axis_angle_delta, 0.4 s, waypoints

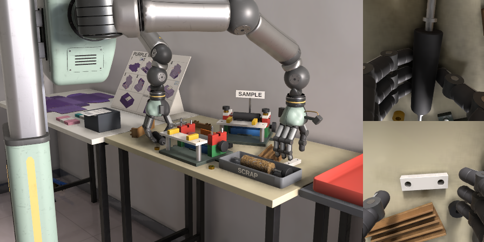R 669 -237 49, 0 0 -100, -95 -33 0, 82, tips 0 -51 145, 23 49 146, 0 49 147, -23 49 147. L 369 189 20, 0 0 -100, 100 -6 0, 25, tips 0 23 145, 23 -20 147, 0 -20 147, -23 -20 147. Base. Camera -175 -1300 485, 38 89 -25, 92 -40 -1

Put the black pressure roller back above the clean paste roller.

right position: 0.0 0.0 0.0; gripper: 8.2; thumb: 0.0 0.0 0.0; index: 0.0 0.0 0.0; middle: 0.0 0.0 0.0; ring: 0.0 0.0 0.0
left position: 0.0 0.0 0.1; gripper: 0.8; thumb: 0.0 -2.6 -1.1; index: 0.0 1.3 -0.5; middle: 0.0 1.3 -0.5; ring: 0.0 1.3 -0.5
base: 0.0 0.0 0.0
